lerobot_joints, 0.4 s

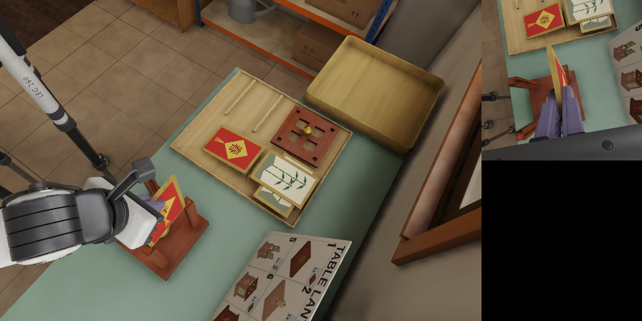R joints 24 101 -63 78 -61 97 -42, 740 239 345, -15 48 -86, 96 29 0, 4. Torso joints 641. Base. Camera 960 225 875, -33 31 -89, 62 78 4
{"j1.pos": 24.4, "j2.pos": 101.0, "j3.pos": -63.5, "j4.pos": 77.6, "j5.pos": -61.3, "j6.pos": 96.8, "j7.pos": -42.4, "grip.pos": 4, "t1.pos": 641.0, "forward.pos": 0.0, "left.pos": 0.0, "turn_left.pos": 0.0}

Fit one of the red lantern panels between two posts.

{"j1.pos": 26.5, "j2.pos": 96.3, "j3.pos": -66.2, "j4.pos": 83.2, "j5.pos": -64.1, "j6.pos": 92.9, "j7.pos": -42.4, "grip.pos": 0, "t1.pos": 641.0, "forward.pos": -0.1, "left.pos": 0.0, "turn_left.pos": 0.0}
